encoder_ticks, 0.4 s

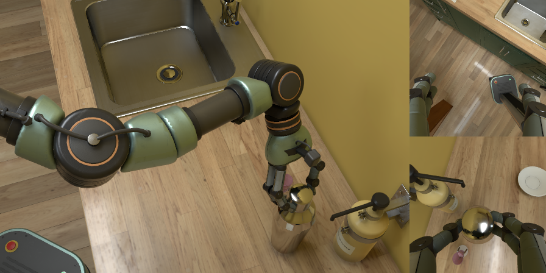R joints 10 65 58 -146 88 5, 320 -798 207, -27 -42 -86, -85 53 1, 37, tips 0 -28 145, 12 26 146, -12 26 146. L joints 37 107 141 -65 89 -56, 330 328 526, 32 -1 -95, -23 -97 -7, 126, tips 0 75 145, 12 -74 147, -12 -74 147. Torso joints 937. Camera -120 -820 966, 52 26 -81, 44 -90 0
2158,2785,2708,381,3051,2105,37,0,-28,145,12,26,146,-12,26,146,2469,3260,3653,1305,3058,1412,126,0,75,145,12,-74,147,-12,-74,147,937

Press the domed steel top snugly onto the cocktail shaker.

2149,2793,2717,398,3057,2108,22,0,1,133,12,4,139,-12,3,139,2461,3284,3652,1315,3036,1403,126,0,75,145,12,-74,147,-12,-74,147,936
